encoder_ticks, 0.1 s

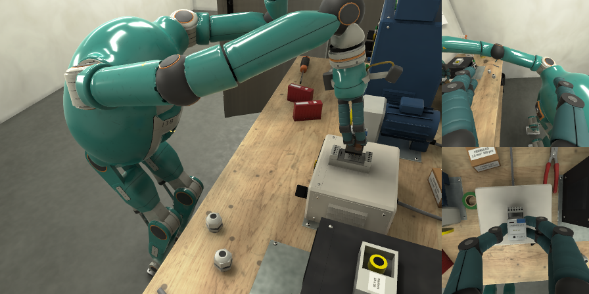R joints 123 42 -64 46 -101 97 -61, 707 -177 179, 29 -4 -96, -1 -100 4, 21, tips 0 -17 143, 12 21 145, -12 21 145. L joints 97 50 10 117 -59 85 -81, 306 69 413, -8 -95 -29, -99 9 -3, 126, tips 0 75 145, 12 -74 147, -12 -74 147. Torso joints 405. Camera 702 -757 569, -36 70 -61, 91 42 -6
3452,2531,1316,2568,902,3153,1358,21,0,-17,143,12,21,145,-12,21,145,3153,2616,2158,3382,1380,3010,1127,126,0,75,145,12,-74,147,-12,-74,147,405

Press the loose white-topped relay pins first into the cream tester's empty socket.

3448,2528,1314,2562,899,3145,1354,7,0,22,116,12,-15,127,-12,-15,128,3153,2616,2158,3383,1380,3010,1127,126,0,75,145,12,-74,147,-12,-74,147,405
